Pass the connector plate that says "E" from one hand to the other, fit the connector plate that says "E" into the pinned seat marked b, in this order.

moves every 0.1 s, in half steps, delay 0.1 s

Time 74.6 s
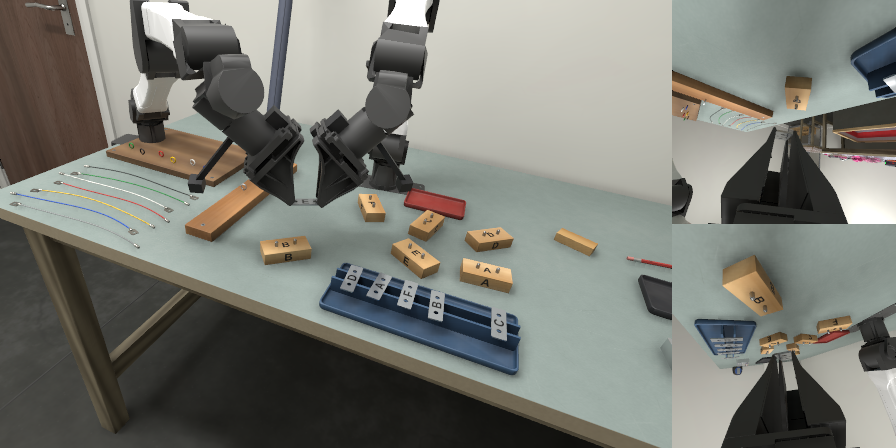C533 R493580392576564510482505598019 L501581394428568488515499401030

hold
L504494500
L522488501499498502500
R494504494497498501500 L541482504
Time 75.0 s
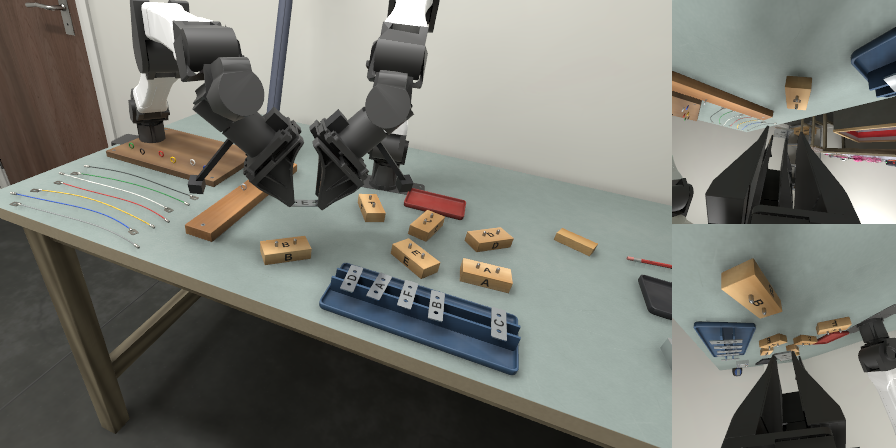C533 R493581392576564511482504598019 L501581394427568488515499401036

R483512482496494500500 L558476506498496499500
R478524473492486498500 L560474507
R471538464488482496500 L558474506497496501500
R474548468488480498500 L547480505
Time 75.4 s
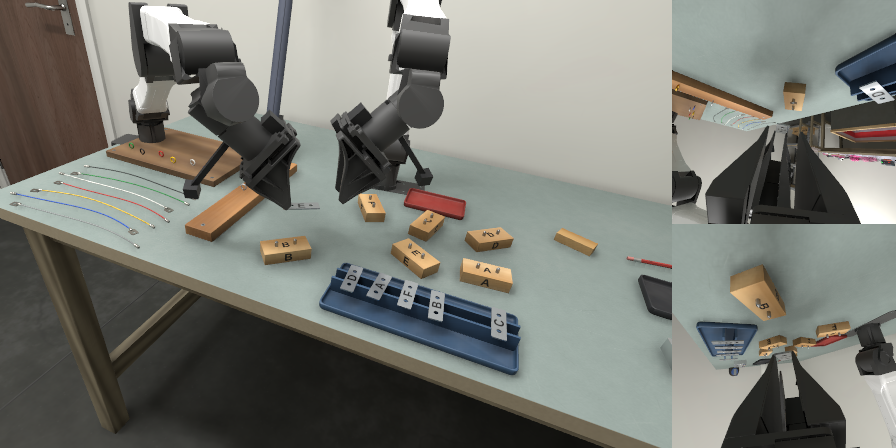C533 R491582391576564512479507598019 L510579395428568487516498401036

R480548478489480499500 L537484504
R492540489492484498500 L521488502
R497528496496490498500 L511492501
R500514500
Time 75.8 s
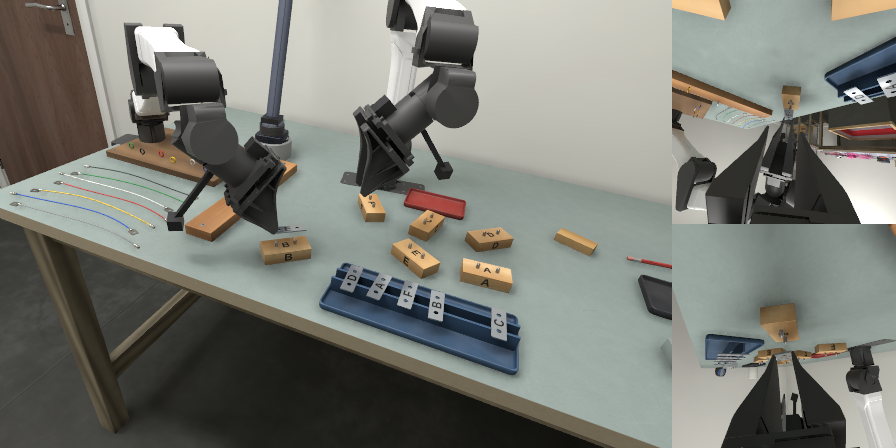C533 R486592385574565517466515593019 L519575396428568485518498402036

R500508500
hold
hold
R496512498503498499500
R493520496504498500500
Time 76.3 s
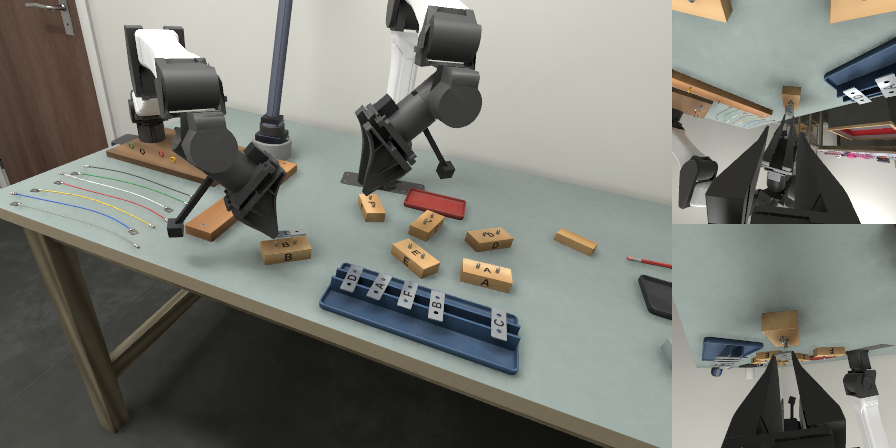C533 R486593385574565517464516592019 L519575396428568485518498402036

R495520497
R498512499504500502500
R501510498
R498514495
